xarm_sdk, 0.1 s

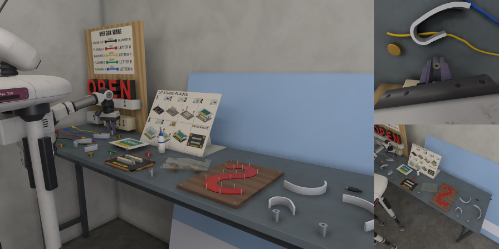R 864 111 20, 13 0 -99, -4 100 0, 18. Base. Camera -545 -913 406, 91 35 -21, 36 -93 -2
arm.set_servo_cartesian([864.1, 110.7, 20.2, -179.7, 7.5, -177.5])
arm.set_gripper_position(137)
base.move(0.0, 0.0, 0.0)

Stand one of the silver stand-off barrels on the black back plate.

arm.set_servo_cartesian([862.7, 110.8, 28.2, -179.7, 7.5, -177.4])
arm.set_gripper_position(0)
base.move(-0.1, -0.2, 0.0)
